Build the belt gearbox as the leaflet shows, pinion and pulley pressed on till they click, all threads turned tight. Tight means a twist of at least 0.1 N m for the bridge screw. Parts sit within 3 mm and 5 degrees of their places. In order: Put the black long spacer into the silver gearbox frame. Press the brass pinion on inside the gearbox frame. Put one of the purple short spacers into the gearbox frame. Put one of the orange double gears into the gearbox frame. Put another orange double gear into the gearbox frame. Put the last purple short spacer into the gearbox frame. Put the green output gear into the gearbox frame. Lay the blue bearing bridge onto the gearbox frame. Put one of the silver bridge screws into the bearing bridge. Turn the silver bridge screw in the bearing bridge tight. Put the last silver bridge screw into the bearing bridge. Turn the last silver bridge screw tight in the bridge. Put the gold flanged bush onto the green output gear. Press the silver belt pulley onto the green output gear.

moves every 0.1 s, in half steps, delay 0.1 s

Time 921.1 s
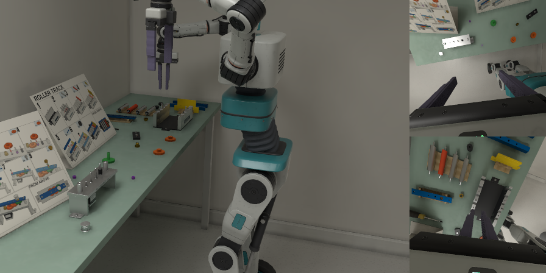C520 R455642802500600500600500494020e527568822 L469579618500600500527500596128e529532579

hold
hold
Le495504496
hold
hold
Le495506496
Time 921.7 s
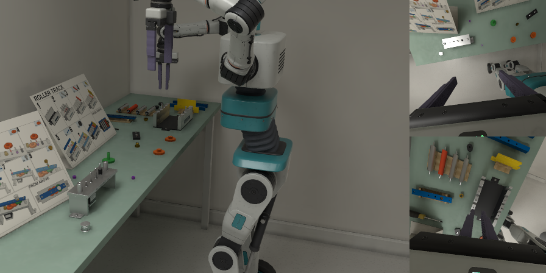C520 R455642802500600500600500494020e528568822 L469579618500600500527500596128e528534578

hold
hold
hold
hold
hold
Le511486511
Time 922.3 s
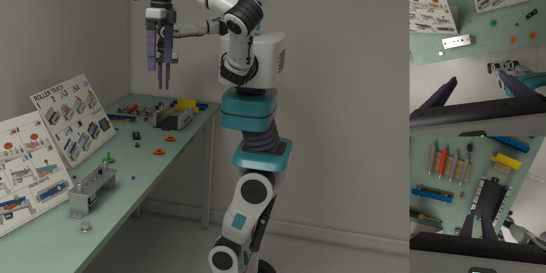C520 R455642802500600500600500494020e528568822 L468579618500600500527500596128e528534577

Le524472522
Le525472525
hold
hold
hold
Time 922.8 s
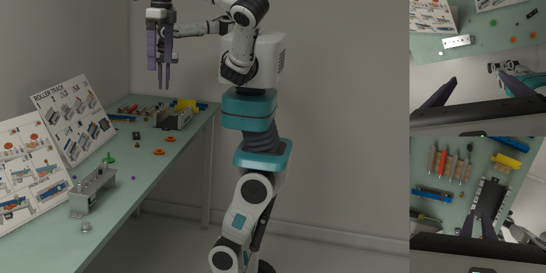C520 R455643802500600500600500494020e528568822 L469579618500600500527500596128e532530581

hold
hold
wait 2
Le494506493
hold
hold
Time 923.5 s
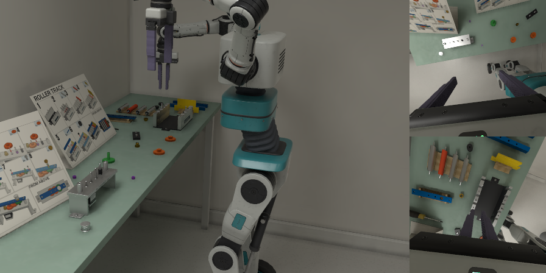C520 R455642802500600500600500494020e527568822 L468579618500600500527500596128e531530581

hold
hold
hold
Le495506496
hold
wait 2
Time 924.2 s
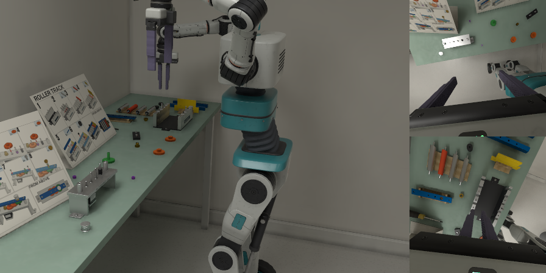C520 R455642802500600500600500494020e528568822 L469579618500600500527500596128e530531580

hold
Le494506493
hold
Le493508495
hold
hold
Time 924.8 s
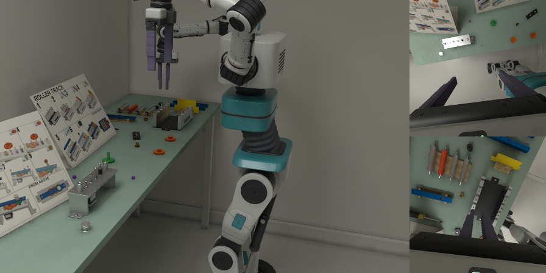C520 R455643802500600500600500494020e527568822 L468579618500600500527500596128e529532579

hold
hold
hold
Le495504496
hold
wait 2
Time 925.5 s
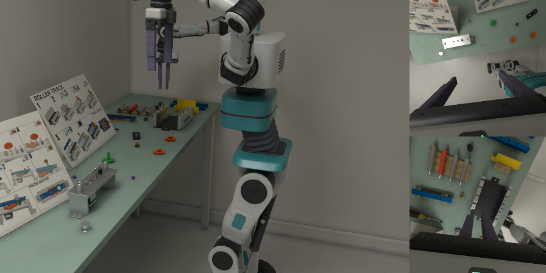C520 R455642802500600500600500494020e528568822 L469579618500600500527500596128e529533578

hold
hold
Le494508493
hold
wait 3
Le505494504
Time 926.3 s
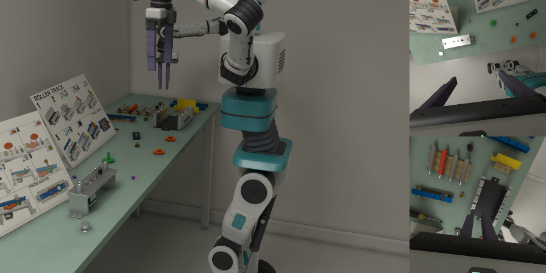C520 R455642802500600500600500494020e527568822 L469579618500600500527500596128e528534577

Le516480515
Le525472525
Le522476521
hold
hold
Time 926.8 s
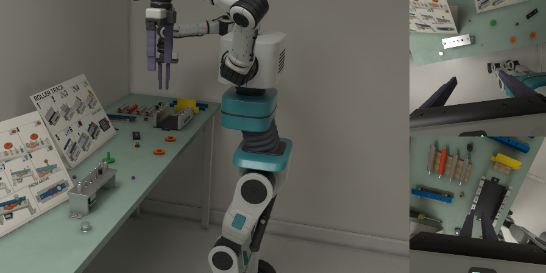C520 R455643802500600500600500494020e527568822 L469579618500600500527500596128e532529581

hold
hold
Le495506496
hold
hold
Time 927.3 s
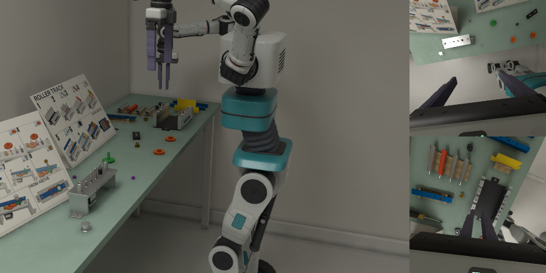C520 R455643802500600500600500494020e527568822 L469579618500600500527500596128e532530581

hold
hold
Le494506493
hold
Le494508493
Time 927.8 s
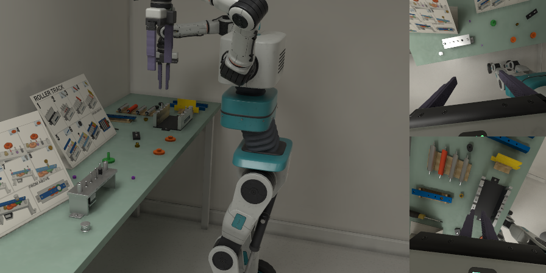C520 R455642802500600500600500494020e528568822 L468578618500600500527500596128e531531580

hold
hold
hold
hold
Le495506496
hold
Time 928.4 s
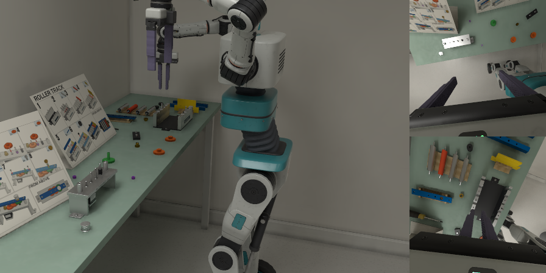C520 R455642802500600500600500494020e528568822 L469579618500600500527500596128e530532579

hold
hold
hold
Le494506493
hold
hold
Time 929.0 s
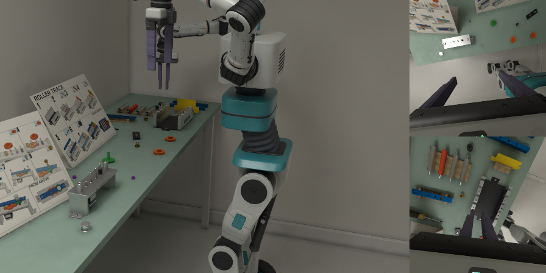C520 R455642802500600500600500494020e528568822 L468578618500600500527500596128e529533578

hold
hold
Le495506496
hold
hold
hold
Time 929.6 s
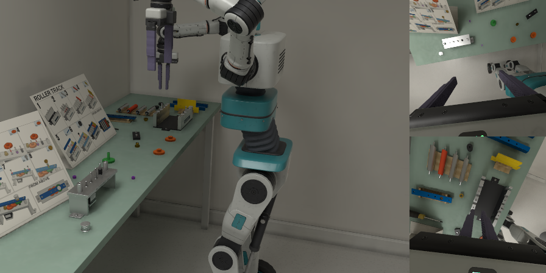C520 R455642802500600500600500494020e527568822 L469579618500600500527500596128e528534578

hold
hold
Le513484511
Le523472524
Le522476521
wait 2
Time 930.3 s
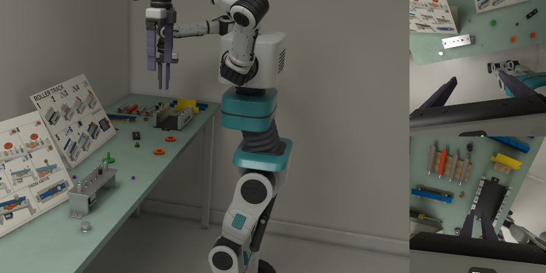C520 R455642802500600500600500494020e527568822 L469578618500600500527500596128e532530581

hold
hold
hold
Le494508493
hold
hold
